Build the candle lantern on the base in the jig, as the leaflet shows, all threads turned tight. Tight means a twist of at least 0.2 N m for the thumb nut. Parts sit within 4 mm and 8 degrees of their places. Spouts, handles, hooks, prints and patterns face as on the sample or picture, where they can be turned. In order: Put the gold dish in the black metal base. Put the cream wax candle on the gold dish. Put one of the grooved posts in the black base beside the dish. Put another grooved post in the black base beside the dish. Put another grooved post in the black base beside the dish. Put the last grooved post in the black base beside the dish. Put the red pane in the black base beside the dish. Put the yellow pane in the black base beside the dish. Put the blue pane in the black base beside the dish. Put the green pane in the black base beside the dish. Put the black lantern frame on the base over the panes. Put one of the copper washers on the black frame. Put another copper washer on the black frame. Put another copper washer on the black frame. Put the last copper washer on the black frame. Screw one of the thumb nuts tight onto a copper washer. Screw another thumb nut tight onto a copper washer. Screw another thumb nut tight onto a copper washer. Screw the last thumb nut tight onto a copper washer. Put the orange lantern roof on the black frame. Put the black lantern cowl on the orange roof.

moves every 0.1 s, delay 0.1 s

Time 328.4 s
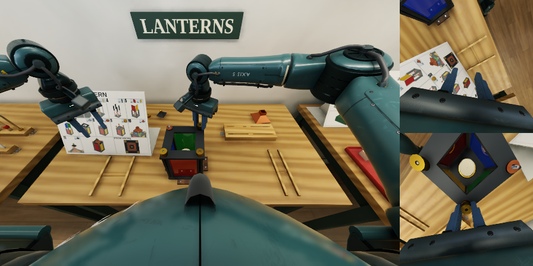C549 R503595343500600500414500550022e571531313 L417583324500600499430500428040e373535264 E500549

R500500499500516500500
R500500499500531500500
R500500499500544499500
R500500499500551499500
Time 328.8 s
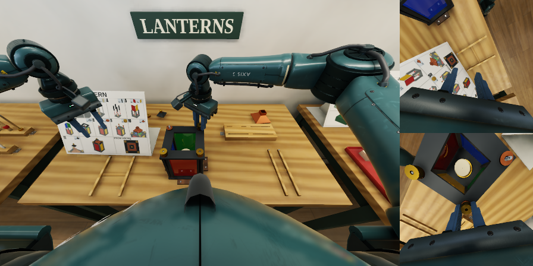C549 R503595343500600500423500564022e571531313 L417583324500600499430499428040e373535264 E500549

R500500499500554500500
R500500499499555500500
R500500499499555499500
R500500499499555499500e498492499
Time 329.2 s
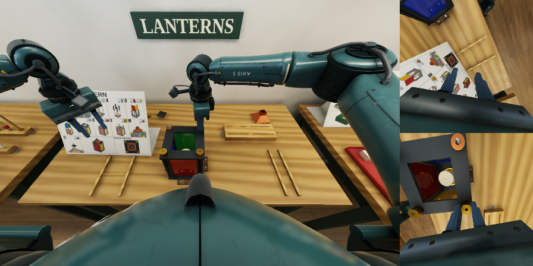C549 R503595343500600500500500600022e571530313 L417583324500600499430500428040e373535264 E500549

R500500499499554500500
R500500499499554500500
R500500499499554500500
R500500499499555500500
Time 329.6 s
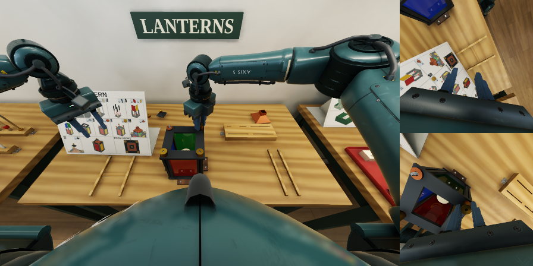C549 R503595343500600500573500568022e570527312 L417583324500600499430500428040e373535264 E500549

R500500498499555500500
R500500498499554500500
R500500498499554500500
R500500498499554500500
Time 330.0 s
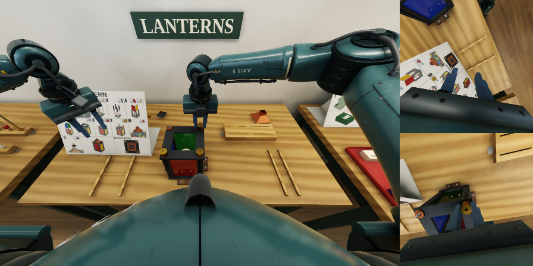C549 R503595343500600501600500502022e570525312 L417583324500600499430499428040e373535264 E500549

R500500498499555500500
R500500498499555500500
R500500498499554500500e495491499
R500500499499553500500
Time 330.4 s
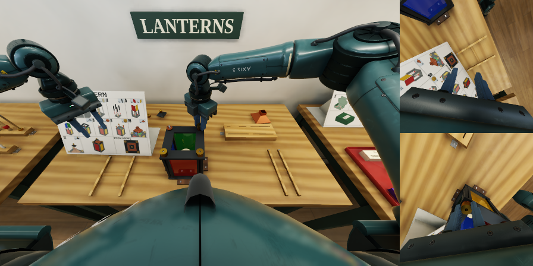C549 R503595343500600501562501421022e569523312 L417583324500600499430499428040e373535264 E500549

R500500499499548500500
R500500499499539500500
R500500499499522500500
R500500499499508500500
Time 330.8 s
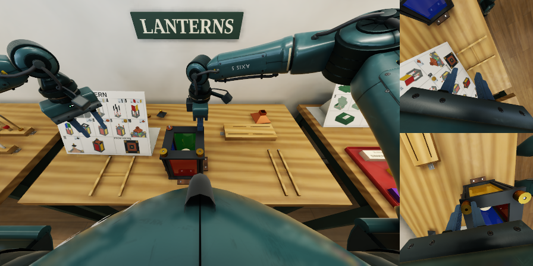C549 R503595343500600501495501400022e568519311 L417583324500600499430500428040e373535264 E500549

hold
hold
R500500499499483500512
R500500499499465500500
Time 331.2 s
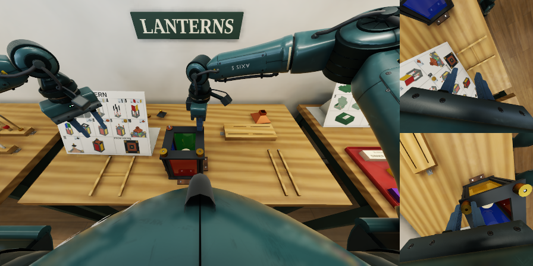C549 R503595343500600501488501401022e567519311 L417583324500600499430499428040e373535264 E500549

R500500500500454500500
R500500500500447500500
R500500500500445500500
R500500501500444500500
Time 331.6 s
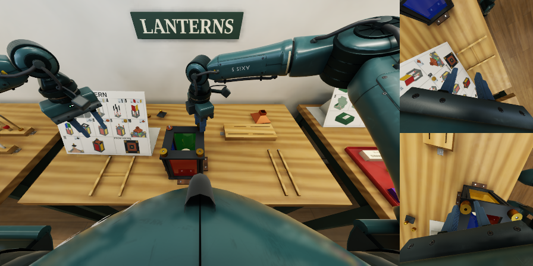C549 R503595342501600500551500414034e568522312 L417583324500600499430500428040e373535264 E500549

R500500500500444500500
R500500500500444500500
R500499500500444500500
R500500500500444500500e499503501
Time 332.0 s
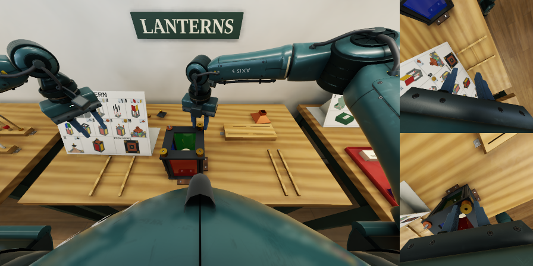C549 R503595342501600501598499481034e570525312 L417583324500600499430500428040e373535264 E500549

R500500500500444500500
R500500500500444500500
R500500500500444500500
R500500500500444500500
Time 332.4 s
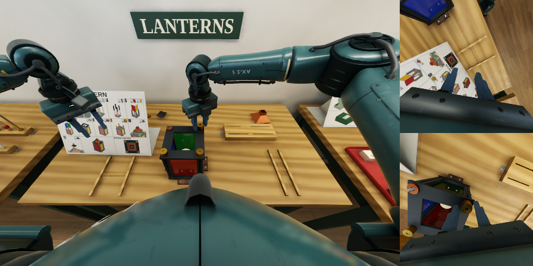C549 R503595342501600501579499561034e570527313 L417583324500600499430500428040e373535264 E500549

R500500501500444500500
R500500500500444500500
R500500500500444500500e501501500
R500501500500444499500
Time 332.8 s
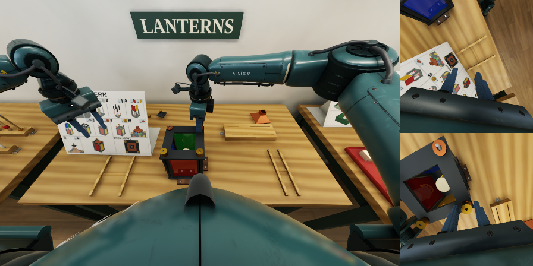C549 R503595343500600501517499599034e571529313 L417583324500600499430500428040e373535264 E500549

R500500500500443499500
R500500500500444500500
R500500500500444500500
R500500500500444500500
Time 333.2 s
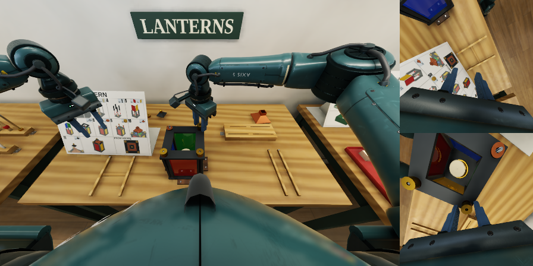C549 R503596343500600501429499570034e571531313 L417583324500600499430500428040e373535264 E500549

R500500500500444500500
R500500500499444500500
R500500500499444500500e499499500
R499500500500445500500
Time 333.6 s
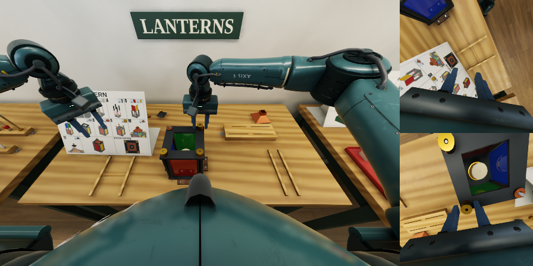C549 R503596343500600501400500493034e572533313 L417583324500600499430500428040e373535264 E500549

R499500500501451500500
R500500500500460500500
R501500500500477500500
hold
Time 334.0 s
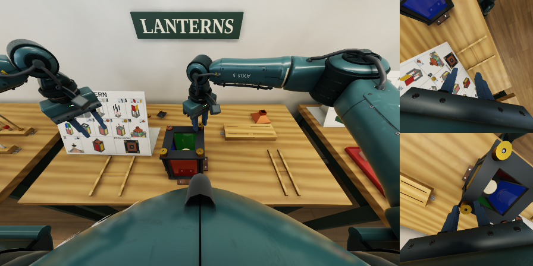C549 R503595343500600500431500428034e571533313 L417583324500600499430500428040e373535264 E500549

R500500500500499500500
hold
hold
R500500500500517500466
